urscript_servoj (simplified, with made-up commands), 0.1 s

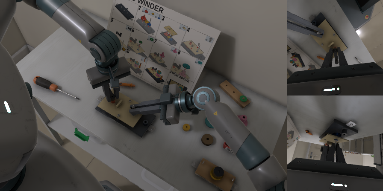R joints 51 34 -70 107 -71 59 -62, 434 45 66, -37 78 -50, -90 -43 0, 7. L joints 91 36 -105 132 -100 79 156, 433 138 73, 0 0 -100, -87 50 0, 21. Torso joints 675. Base. Camera 79 -203 850, 46 27 -85, 55 -84 3
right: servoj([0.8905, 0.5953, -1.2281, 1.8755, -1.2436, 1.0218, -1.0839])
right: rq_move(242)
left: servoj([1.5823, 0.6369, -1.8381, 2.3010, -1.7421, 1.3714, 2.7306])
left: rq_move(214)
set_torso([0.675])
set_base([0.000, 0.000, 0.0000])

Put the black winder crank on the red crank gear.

right: servoj([0.8918, 0.5948, -1.2281, 1.8746, -1.2426, 1.0235, -1.0828])
right: rq_move(255)
left: servoj([1.6069, 0.6317, -1.8754, 2.2959, -1.7405, 1.3408, 2.2454])
left: rq_move(255)
